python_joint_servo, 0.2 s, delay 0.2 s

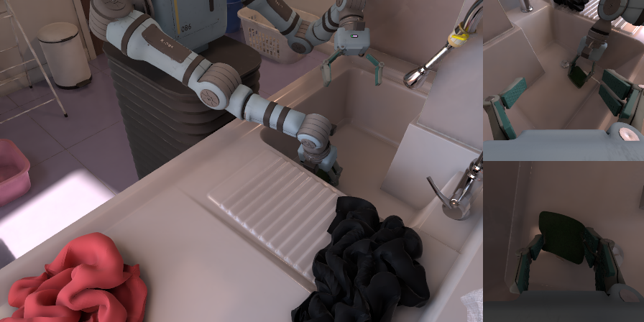R joints 59 -18 24 15 -82 94, 503 44 707, -6 41 -91, 99 16 1, 69. L joints 29 31 116 66 -91 163, 471 186 908, 53 -59 -62, -74 -67 0, 120. Torso joints 219. Camera 857 -642 1457, -50 53 -69, 73 69 0
right.servo_j([1.026, -0.315, 0.426, 0.265, -1.426, 1.644])
right.gripper.move(0.069)
left.servo_j([0.500, 0.538, 2.029, 1.144, -1.590, 2.839])
left.gripper.move(0.120)
torso.move(0.219)

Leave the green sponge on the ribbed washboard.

right.servo_j([1.026, -0.320, 0.437, 0.209, -1.445, 1.649])
right.gripper.move(0.067)
left.servo_j([0.502, 0.534, 2.026, 1.140, -1.594, 2.837])
